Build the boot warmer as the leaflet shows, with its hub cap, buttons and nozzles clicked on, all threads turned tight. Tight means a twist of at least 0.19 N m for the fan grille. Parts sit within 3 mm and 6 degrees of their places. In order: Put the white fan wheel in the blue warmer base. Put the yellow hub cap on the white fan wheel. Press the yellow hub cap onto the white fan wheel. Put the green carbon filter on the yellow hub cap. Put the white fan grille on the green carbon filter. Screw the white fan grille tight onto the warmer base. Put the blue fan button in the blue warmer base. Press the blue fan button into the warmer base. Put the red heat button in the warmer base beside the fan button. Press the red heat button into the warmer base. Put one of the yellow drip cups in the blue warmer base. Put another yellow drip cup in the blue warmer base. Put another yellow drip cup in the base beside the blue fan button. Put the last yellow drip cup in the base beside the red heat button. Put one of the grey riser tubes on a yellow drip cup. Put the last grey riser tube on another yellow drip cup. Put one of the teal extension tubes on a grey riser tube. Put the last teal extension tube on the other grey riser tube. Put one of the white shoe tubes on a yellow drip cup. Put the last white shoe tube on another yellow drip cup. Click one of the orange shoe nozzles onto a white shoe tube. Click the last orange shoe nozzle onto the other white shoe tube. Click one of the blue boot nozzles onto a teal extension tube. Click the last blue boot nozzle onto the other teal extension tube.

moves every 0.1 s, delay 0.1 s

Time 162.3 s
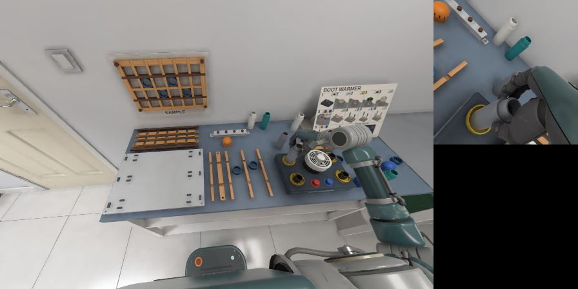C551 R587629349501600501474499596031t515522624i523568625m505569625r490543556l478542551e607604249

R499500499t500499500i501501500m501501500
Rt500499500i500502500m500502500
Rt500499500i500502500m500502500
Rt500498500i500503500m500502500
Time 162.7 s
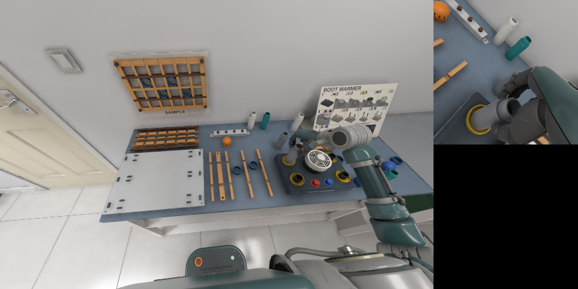C551 R587629349501600501474500596035t515519624i524569626m506570625r490543556l478542551e607604249

R499491499t500493500i500509500m500508500r500498503l500499503
R499475499i499509500m500509500r500499503
R499466501t500496500r500498506l501498506
R500469504m500502500r500500504l501499503
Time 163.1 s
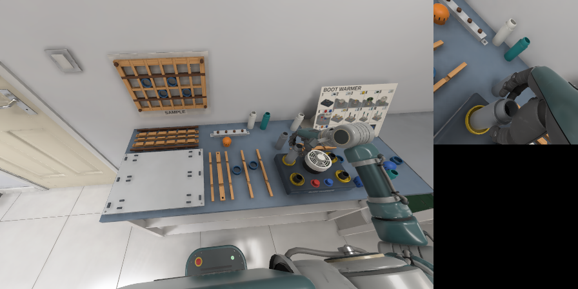C551 R586625349501600500474500596049t515514624i524578626m506578626r490542558l478541553e608603250

R500478509r500500502
R501483516r500500502l500500502
R501489523
R500495529r500500502
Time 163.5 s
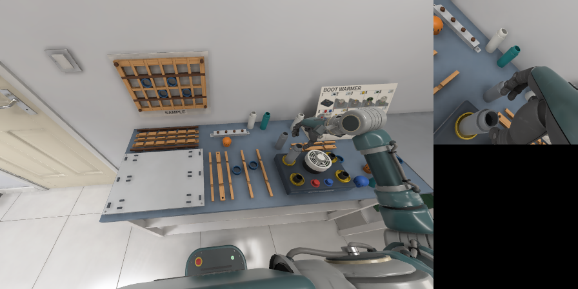C551 R587615353501600500474500596052t515513624i523580626m506580626r490541562l478540556e610598257

R499503530500500501500r500500502l500500502
R499510528
R499519528l501500501
R499527531r500499501
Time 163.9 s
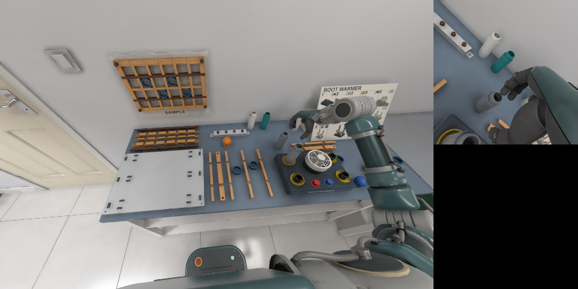C551 R587615364500600500473500596052t515513624i523580626m506580626r490541565l478539559e608597267

R498529532
R498526529
R498518519
R499508508
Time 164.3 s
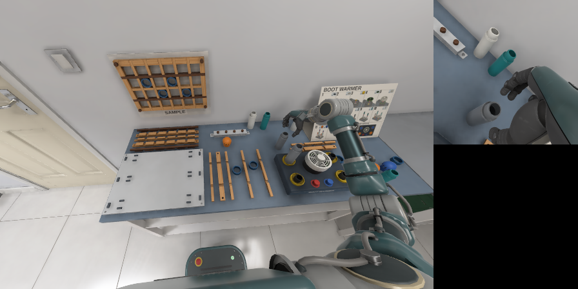C551 R587627378500600499473500596052t515513624i523580626m506580626r490540566l479539559e601600277

hold
hold
hold
hold
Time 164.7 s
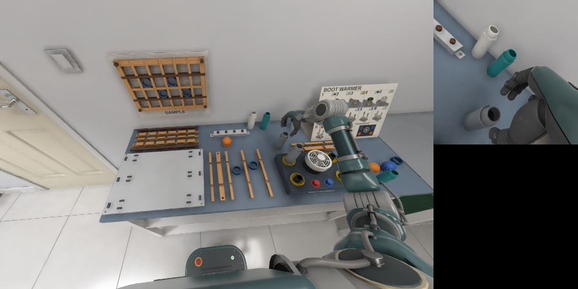C551 R587629381500600500473500596052t515513624i523580626m506580626r490540566l479539559e599601279

R499511498
R499523498
R499529498
R499525499
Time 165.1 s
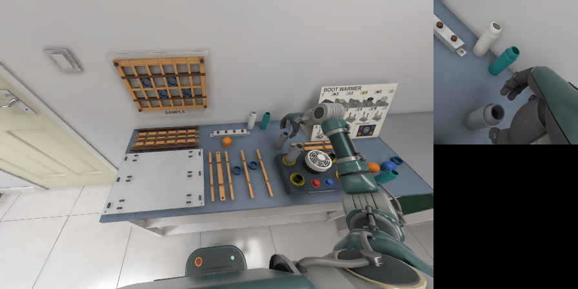C551 R587634380500600500473500596052t515513624i523580626m506580625r490540566l479539559e599602278

R499519499
R498513499
R499506498
hold
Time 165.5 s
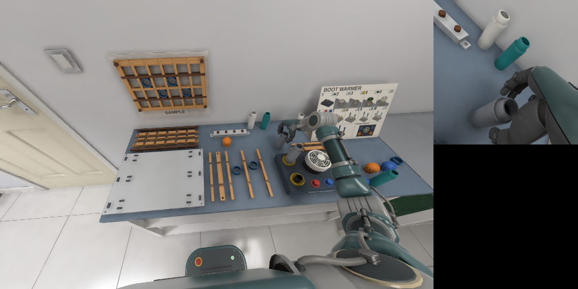C551 R586642380500600500473500596052t515513624i523580626m506580625r490540566l479539559e597605276

hold
hold
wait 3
R499498499
hold
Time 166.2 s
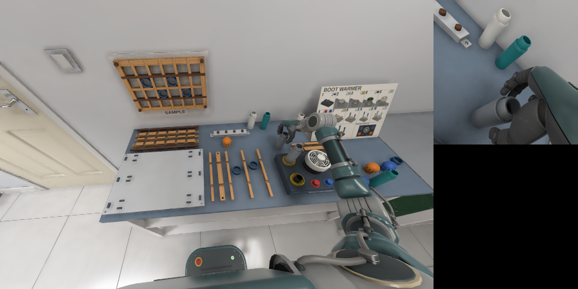C551 R587643380500600500473500596052t515513624i523580626m506580626r490540566l479539559e597605276

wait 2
Rt500505500i500495500m500495500
hold
Rt500505500i500495500m500495500
Rt500504500i500495500m500495500
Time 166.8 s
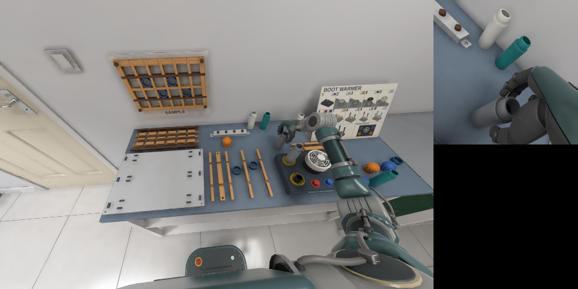C551 R586643380500600500473500596045t515516624i523576626m506576625r490540566l479539559e597605276

Rt500504500i500495500m500495500
Rt500504500i500495500m500495500
Rt500504500i500494500m500494500
Rt500501500i500499500m500499500
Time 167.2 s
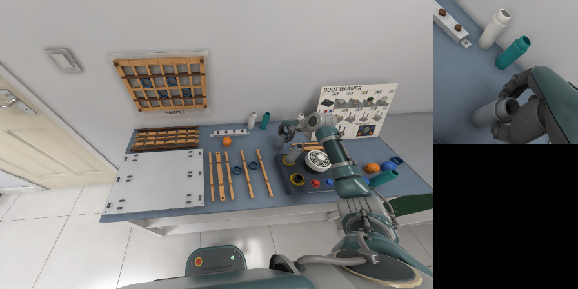C551 R586643380500600500473500596036t515520625i523571626m506571626r490540566l479539559e597605276

Rt501514497i499494498m500494497r500500499l500500499
Rt502528492i499488496m499488495r500500497l500500497
Rt503537487i498482495m499483493
Ri498483495r500500497l501500497
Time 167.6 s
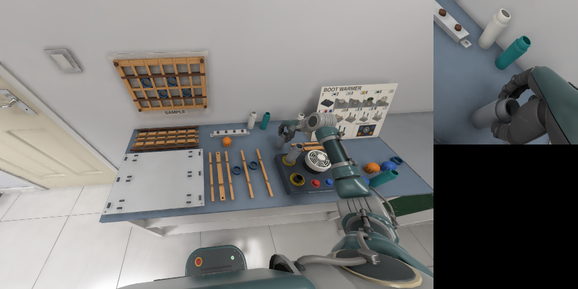C551 R586643380500600500473500596032t515522624i523569625m506569625r490540565l479540558e597605276

R500494499t504536487i498482495m500482493r500500497
R501487499l501501498
R509479498500501500500i498482494r500500497l500500498
R520475496499502500500
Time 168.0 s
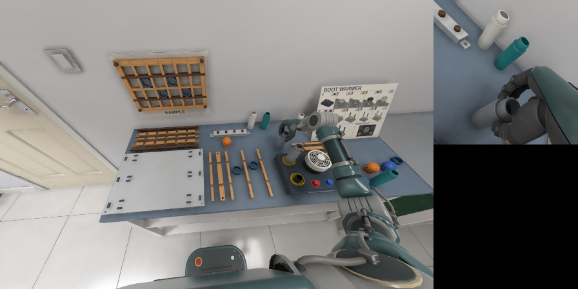C551 R587642380500600500473500596031t515523624i524568625m506569625r490540561l479540555e598604276

R532474494500503500500m499481493r500501497l500500498
R539475492500503500500
R542478489500503500500
R542480487500504500500i497484495r499501499l500501499
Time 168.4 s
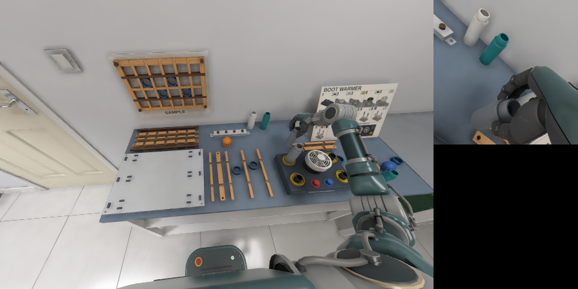C551 R599631379500600500477500597030t515523624i524567625m507569625r490541558l479540553e602599276

R541483483500504499500
R541483480500504499500
R539483476500504500500r500501499l500501499
R537483472500504500500
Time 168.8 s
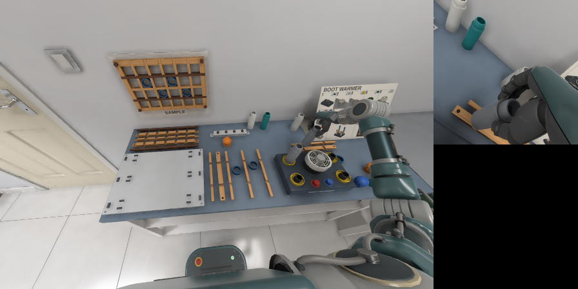C551 R616624373500600500482500598030t516523624i524567625m507569625r490542557l478541552e608593271

R535484469500504500500
R533486467500504500500e510492477
R529489468499504500500e507495479
R523493472499503499500
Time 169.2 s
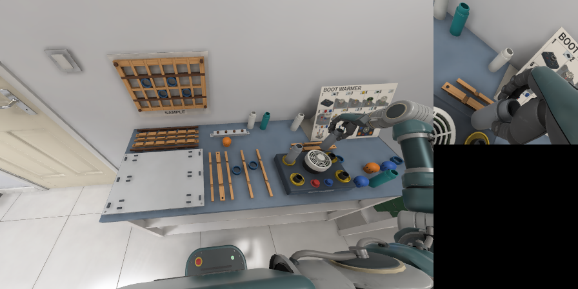C551 R631618361500600500488500599030t516523624i524567625m507569625r490542556l478542551e614588261

R515495480
R506497490
R500499497500500500500
hold
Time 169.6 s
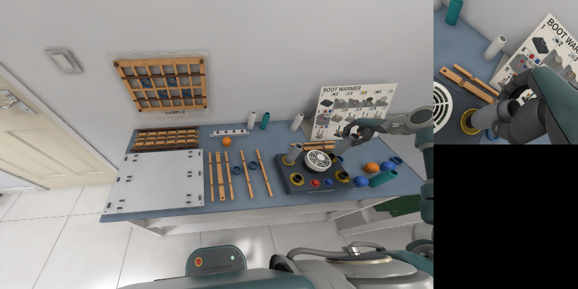C551 R639616353500600499491501600030t516523624i524567625m507569625r490542556l478542551e615588256

R499499499
R498504498500500499500
R497513498501500498500
R496518499501500498500
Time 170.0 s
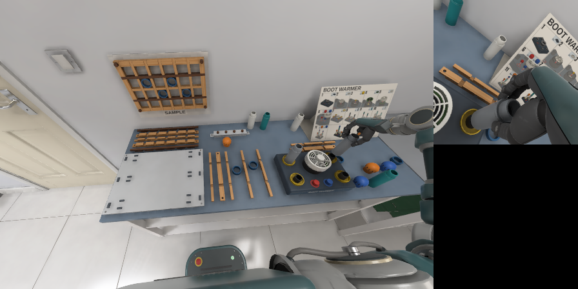C551 R639616353500600499491501600030t516523624i524567625m507569625r490542556l478542551e615588255

R497515499
R498512499500500499500
R499511499
R499511499
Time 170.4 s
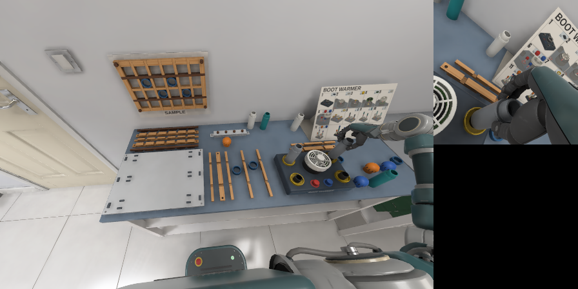C551 R638623353503600500491500600030t516523624i524567625m507569625r490542556l478542551e614592254

R499510499
R499509498
R499508498
R499505499
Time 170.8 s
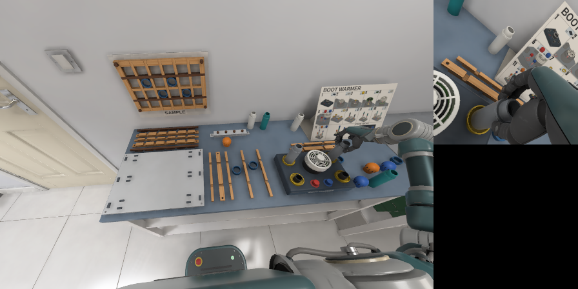C551 R638628353503600500491500600030t516523624i524567625m507569625r490542556l478542551e613594254

hold
R499503499
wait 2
R499501498t501519495i499492498m499490497
R499499498t500499500i500499500m500499500
R499499499i500501500m500501500
